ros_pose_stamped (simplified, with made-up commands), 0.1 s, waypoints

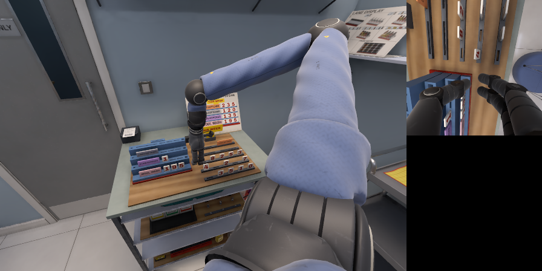R 514 -519 984, 14 -8 -99, -82 55 -16, 14, tips 0 -19 176, 15 17 178, -15 18 178. Base. Head -51 33. Camera 109 -78 1517, 52 -65 -55, -78 -62 0
pose: {position: {x: 0.5139, y: -0.5188, z: 0.9842}, orientation: {x: -0.469, y: 0.880, z: -0.071, w: 0.043}}
gripper: {position: 0.0138}
thumb: {thumb_x: 0.0000, thumb_y: -0.0188, thumb_z: 0.1761}
index: {index_x: 0.0152, index_y: 0.0174, index_z: 0.1782}
middle: {middle_x: -0.0152, middle_y: 0.0175, middle_z: 0.1780}
base: {forward: 0.0000, left: 0.0000, turn_left: 0.000}
head: {pan: -0.897, tilt: 0.582}

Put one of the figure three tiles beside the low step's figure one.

pose: {position: {x: 0.4764, y: -0.5412, z: 0.9770}, orientation: {x: -0.470, y: 0.881, z: -0.050, w: 0.023}}
gripper: {position: 0.0131}
thumb: {thumb_x: 0.0000, thumb_y: -0.0181, thumb_z: 0.1761}
index: {index_x: 0.0152, index_y: 0.0172, index_z: 0.1774}
middle: {middle_x: -0.0152, middle_y: 0.0180, middle_z: 0.1779}
head: {pan: -0.892, tilt: 0.582}
